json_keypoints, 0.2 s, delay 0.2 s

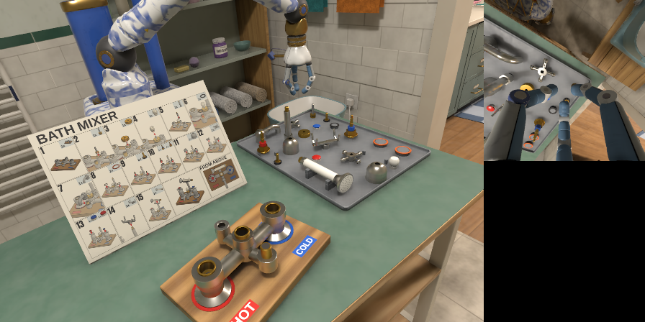R 290 504 123, -1 -1 -100, 0 100 -1, 25, tips 0 -21 146, 18 10 146, -18 10 146. Base. Camera 1070 -211 498, -74 43 -52, 56 82 -13
{"arm": {"points": [290.8, 504.1, 242.5, 289.7, 481.0, 122.7, 289.6, 526.0, 122.4], "thumb": [0.0, -20.8, 146.5], "index": [17.5, 10.4, 146.1], "middle": [-17.6, 10.0, 146.4]}, "base": [0.0, 0.0, 0.000]}

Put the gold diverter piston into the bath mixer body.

{"arm": {"points": [307.8, 554.9, 205.2, 308.0, 533.2, 85.1, 307.9, 578.5, 85.4], "thumb": [0.0, -20.9, 146.4], "index": [17.8, 10.7, 146.2], "middle": [-17.8, 10.2, 146.5]}}
